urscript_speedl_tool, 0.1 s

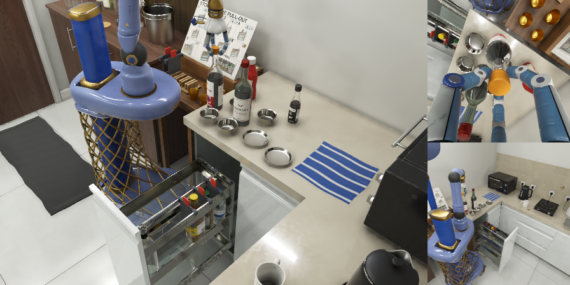R 10 713 1432, 0 100 1, 71 0 71, 27, tips 0 -21 148, 19 11 148, -19 11 148. Base. Camera 1480, 0 65 76, 100 -1 0

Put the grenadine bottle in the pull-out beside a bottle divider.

speedl(in_tool([0.000, 0.000, 0.000, 0.00, 0.00, 0.00]), a=5)
rq_move(237)
set_thumb([0.000, 0.052, -0.047])
set_index([-0.120, -0.072, -0.073])
set_middle([0.084, -0.045, -0.072])
set_base([0.000, 0.000, 0.00])
